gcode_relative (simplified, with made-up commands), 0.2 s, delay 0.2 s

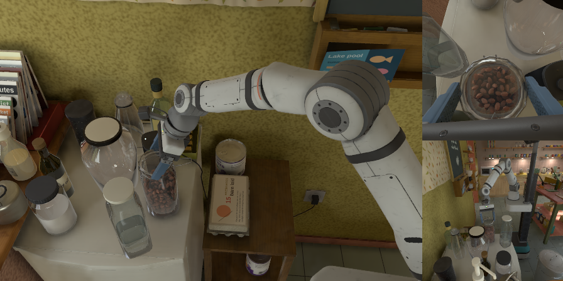R 354 622 1060, -15 46 -88, 95 31 0, 86. Camera -228 373 1803, 67 12 -73, 16 -99 -1

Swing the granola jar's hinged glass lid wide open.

G91 G1 X-0.9 Y4.1 Z9.2 A0.0 B0.0 C0.0 S84.5
